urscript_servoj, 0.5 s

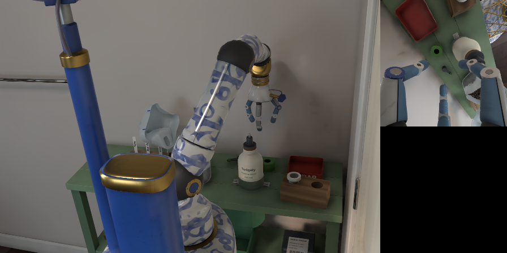R joints 38 35 35 84 -21 68 -119, 559 -129 215, 1 0 -100, -48 87 -1, 68, tips 0 -42 146, 36 21 146, -36 20 146. Torso joints 536. Base. Camera -772 -336 900, 84 30 -45, 29 -95 -10
servoj([0.6633, 0.6075, 0.6166, 1.4618, -0.3693, 1.1794, -2.0697])
rq_move(134)
set_thumb([0.000, -0.042, 0.146])
set_index([0.036, 0.021, 0.146])
set_middle([-0.036, 0.020, 0.146])
set_torso([0.536])
set_base([0.000, 0.000, 0.0000])

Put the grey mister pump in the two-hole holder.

servoj([0.7432, 0.3506, 0.6348, 1.7673, -0.2304, 1.0973, -1.9148])
rq_move(133)
set_thumb([0.000, -0.043, 0.146])
set_index([0.037, 0.021, 0.146])
set_middle([-0.037, 0.021, 0.147])
set_base([0.000, 0.000, 0.0002])
